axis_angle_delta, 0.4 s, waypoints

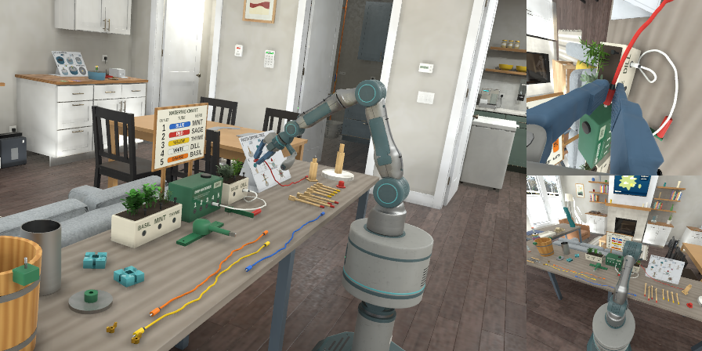R 668 -26 215, 67 -3 -74, -74 8 -67, 10. Base. Camera -354 2008 743, 42 -87 -25, -88 -46 11

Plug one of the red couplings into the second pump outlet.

position: 1.0 11.1 0.7; rotation: 0.86 -0.02 -0.51 23.8; gripper: 0.5
base: 0.0 0.0 0.0
